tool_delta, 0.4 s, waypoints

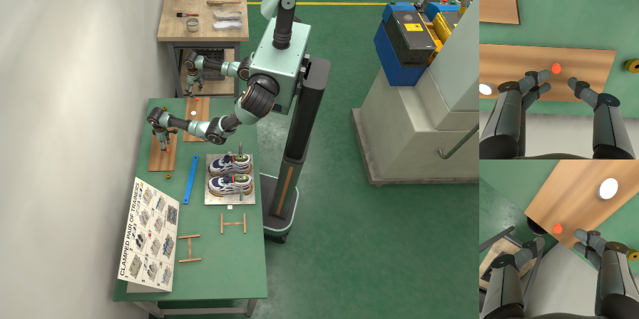R -235 1383 1374, 1 100 0, -68 0 -73, 46, tips 0 -32 146, 12 31 147, -12 31 147. L -367 1388 981, 0 100 0, 3 0 -100, 26, tips 0 22 146, 12 -21 147, -12 -20 147. Base. Camera 2323, 2 84 54, 100 -2 0

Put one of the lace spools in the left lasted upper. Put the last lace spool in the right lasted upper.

R501496513500500500484t500509499i500491499m500491499 L503498509500500500499t500499500i500500500m500500500 B500500500
